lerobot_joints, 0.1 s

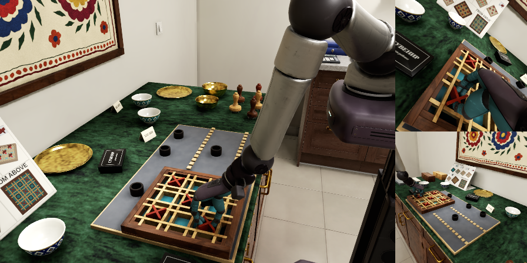R joints -59 70 -16 108 29 -27 27, 429 274 54, 1 8 -100, 100 3 1, 19, tips 15 28 124, 23 63 125, 7 62 125, -10 42 56, -22 42 51. Torso joints 884. Base. Camera 256 861 643, 28 -84 -46, -95 -32 -1
{"j1.pos": -58.8, "j2.pos": 70.5, "j3.pos": -16.1, "j4.pos": 108.1, "j5.pos": 29.1, "j6.pos": -26.9, "j7.pos": 27.2, "grip.pos": 20, "thumb_x.pos": 15.1, "thumb_y.pos": 28.2, "thumb_z.pos": 124.4, "index_x.pos": 22.9, "index_y.pos": 63.3, "index_z.pos": 125.0, "middle_x.pos": 7.0, "middle_y.pos": 61.9, "middle_z.pos": 125.3, "ring_x.pos": -9.8, "ring_y.pos": 42.4, "ring_z.pos": 56.0, "little_x.pos": -21.9, "little_y.pos": 41.6, "little_z.pos": 51.4, "t1.pos": 883.9, "forward.pos": 0.0, "left.pos": 0.0, "turn_left.pos": 0.0}

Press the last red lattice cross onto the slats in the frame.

{"j1.pos": -59.3, "j2.pos": 68.5, "j3.pos": -16.4, "j4.pos": 109.7, "j5.pos": 29.3, "j6.pos": -26.5, "j7.pos": 26.9, "grip.pos": 32, "thumb_x.pos": 15.1, "thumb_y.pos": 22.2, "thumb_z.pos": 124.4, "index_x.pos": 22.9, "index_y.pos": 71.3, "index_z.pos": 125.0, "middle_x.pos": 7.0, "middle_y.pos": 71.9, "middle_z.pos": 125.3, "ring_x.pos": -9.8, "ring_y.pos": 41.4, "ring_z.pos": 58.0, "little_x.pos": -21.4, "little_y.pos": 41.1, "little_z.pos": 51.8, "t1.pos": 883.9, "forward.pos": 0.0, "left.pos": 0.2, "turn_left.pos": 0.0}
